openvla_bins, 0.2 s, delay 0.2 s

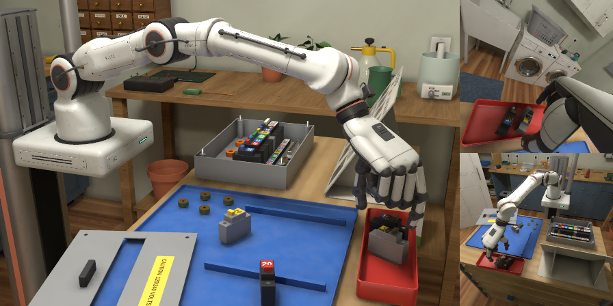R 309 113 1046, 1 93 37, 69 26 -67, 59, tips 21 12 177, 21 121 178, 9 62 105, -14 57 94, -30 55 85. Base. Camera 599, -2 -93 -36

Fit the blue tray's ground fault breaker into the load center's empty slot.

127 125 127 128 130 129 111 128 128 128 128 129 128 128 128 128 128 128 128 128 128 128 128 128 128
